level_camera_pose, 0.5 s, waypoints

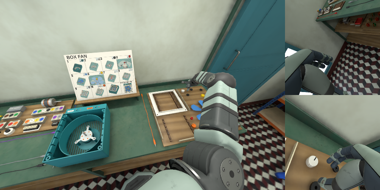R 397 577 641, 0 100 1, 31 -1 95, 32, tips 13 17 105, 20 62 106, 5 62 105, -9 34 56. L -549 485 -310, 0 100 0, 99 0 -13, 81, tips 13 10 103, 18 -89 104, 3 -89 105, -11 -90 102. Base. Head -31 46. Camera 655, 0 72 70, 100 0 0
R599644410500600501531499595032t500500500i500500500m500500500r500500500 L363621173500600500599500487081t500500500i500500500m500500500r500500500 B500500500 E500500

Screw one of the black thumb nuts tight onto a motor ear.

R600648411500600501532500595032r500500501
